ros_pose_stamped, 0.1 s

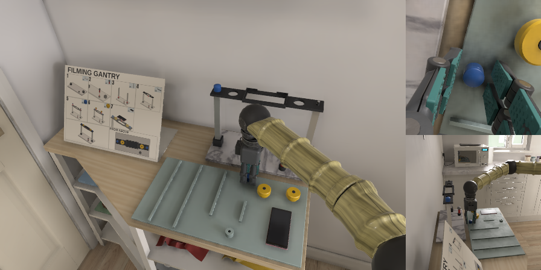R 822 -26 34, 0 0 -100, -97 -26 0, 38. Camera 232 -277 765, 61 44 -66, 56 -83 -5
pose: {position: {x: 0.8217, y: -0.0256, z: 0.0340}, orientation: {x: -0.794, y: 0.608, z: 0.000, w: 0.001}}
gripper: {position: 0.0383}

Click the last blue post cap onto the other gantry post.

pose: {position: {x: 0.8219, y: -0.0257, z: 0.0342}, orientation: {x: -0.794, y: 0.608, z: -0.001, w: 0.001}}
gripper: {position: 0.0003}
